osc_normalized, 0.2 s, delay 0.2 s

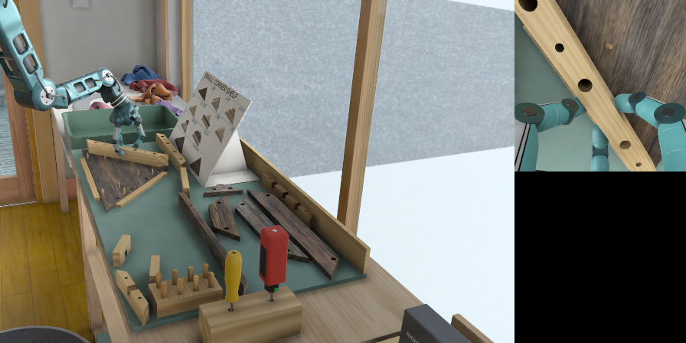R 491 85 56, -4 -2 -100, -82 58 2, 31, tips 0 -23 151, 22 13 152, -19 11 151. Base. Camera -407 -1437 725, 65 65 -39, 72 -69 4

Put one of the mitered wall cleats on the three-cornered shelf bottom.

[0.000, 0.000, 0.000, 0.000, 0.000, 0.000, 0.78, 0.000, -0.041, 0.011, 0.045, 0.024, 0.016, -0.047, 0.026, 0.013, 0.000, 0.000, 0.000]
